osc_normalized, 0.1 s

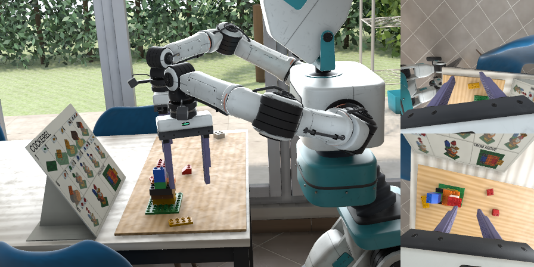R 512 -94 163, 0 0 -100, -2 -100 0, 60. L 444 227 173, 0 0 -100, 99 16 0, 76. Base. Camera 387 1606 733, 1 -95 -30, -100 1 -7

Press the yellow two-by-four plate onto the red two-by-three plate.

[-0.053, -0.160, -0.030, 0.003, -0.006, 0.038, 0.06, 0.045, -0.112, -0.104, 0.000, 0.000, 0.000, -0.18, 0.000, 0.000, 0.000]
